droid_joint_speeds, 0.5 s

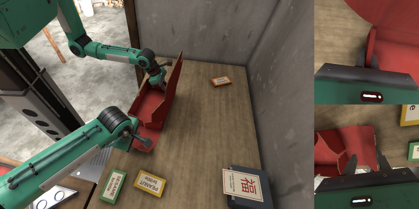R joints 14 48 -51 113 45 -70 65, 407 -217 71, 8 22 -97, -25 -94 -24, 52. L joints -3 0 -17 96 -2 -64 3, 526 108 24, 48 -13 -87, -25 -97 0, 10. Torso joints 841. Base. Camera 534 -484 633, -7 62 -78, 100 7 -3

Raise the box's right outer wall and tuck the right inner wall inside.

[0.00, -0.06, -0.03, -0.06, -0.08, -0.03, 0.03, 0.91, 0.01, 0.00, 0.00, -0.01, 0.00, 0.00, 0.00, 0.91, -0.001, 0.000, 0.000, 0.000]
